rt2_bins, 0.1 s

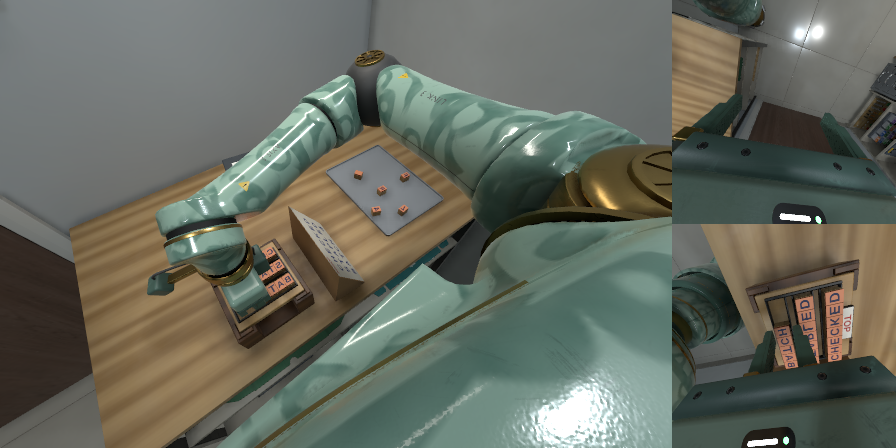R 339 -34 112, 0 0 -100, 100 -8 0, 26. L 334 462 348, 0 0 -100, 0 100 0, 110. Base. Head -40 56. Camera 129 -45 559, 43 -36 -83, -65 -76 0

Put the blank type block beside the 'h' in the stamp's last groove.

0 134 114 132 128 128 133 184 128 128 128 128 128 128 0 128 128 128 128 128
